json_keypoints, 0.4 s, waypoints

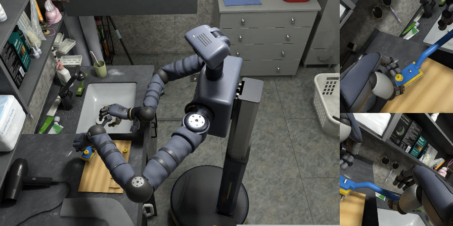R 520 165 1117, 64 15 -75, 76 -4 64, 36, tips 15 21 124, 21 72 125, 4 73 125, -13 72 122, -27 75 110. L 534 323 1107, 0 0 -100, -99 16 0, 29, tips 15 -25 124, 24 -69 125, 7 -69 125, -10 -40 66, -21 -39 59. Base. Camera -105 979 2323, 22 -60 -77, -95 -30 -3
{"right": {"points": [443.4, 146.3, 1207.0, 499.1, 165.7, 1098.8, 541.8, 163.6, 1134.9], "thumb": [14.6, 21.4, 124.2], "index": [21.0, 72.1, 125.4], "middle": [4.3, 72.6, 124.7], "ring": [-12.6, 72.3, 122.0], "little": [-27.1, 75.1, 109.6]}, "left": {"points": [534.1, 323.6, 1226.6, 509.8, 327.2, 1106.6, 558.3, 319.2, 1106.6], "thumb": [14.9, -24.7, 124.1], "index": [23.7, -68.9, 125.4], "middle": [6.6, -68.9, 125.3], "ring": [-10.0, -40.1, 66.0], "little": [-21.3, -39.3, 59.2]}, "base": [0.0, 0.0, 0.000]}

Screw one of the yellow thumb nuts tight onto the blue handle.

{"right": {"points": [443.6, 145.7, 1206.9, 499.1, 165.3, 1098.7, 542.0, 163.1, 1134.8], "thumb": [14.5, 21.7, 124.1], "index": [20.8, 71.8, 125.2], "middle": [4.3, 72.7, 124.7], "ring": [-12.6, 72.4, 121.9], "little": [-27.1, 75.3, 109.6]}, "left": {"points": [549.2, 329.1, 1223.8, 525.6, 320.7, 1103.9, 571.8, 337.6, 1103.7], "index": [23.2, -68.6, 125.0], "middle": [6.6, -68.8, 125.0], "ring": [-10.2, -40.7, 65.9], "little": [-20.7, -39.5, 59.1]}}
